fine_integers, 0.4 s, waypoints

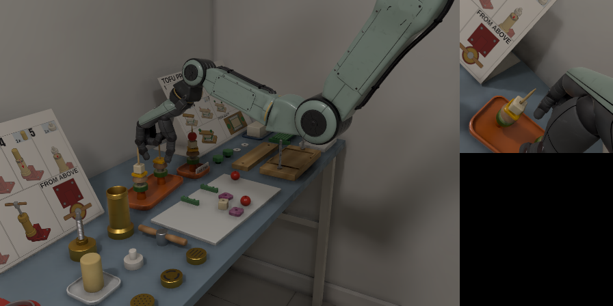R 733 -37 127, 0 0 -100, 99 17 0, 26, tips 19 25 149, 20 88 150, 8 52 89, -13 48 79. Camera 38 876 577, 43 -83 -36, -89 -46 0
73296,-3662,12741,20266,23974,33,2597,1910,2481,14894,1953,8804,15016,811,5172,8894,-1323,4816,7944

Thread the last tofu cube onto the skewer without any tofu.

58710,-5813,9342,18239,25620,-43,2663,1925,2441,14896,1884,8760,15009,826,5250,9004,-1326,4879,7910
